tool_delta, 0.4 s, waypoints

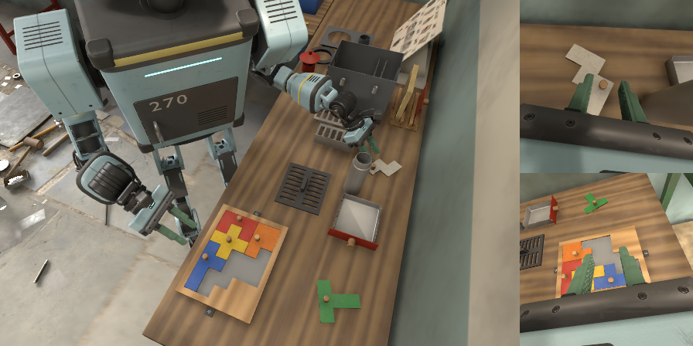R -177 725 357, 75 59 -30, -38 0 -93, 37. L 389 867 719, 57 70 -43, -61 1 -80, 38. Base. Camera 940, 0 80 59, 100 0 0

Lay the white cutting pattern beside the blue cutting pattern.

R500500500 L481500544 B500500500
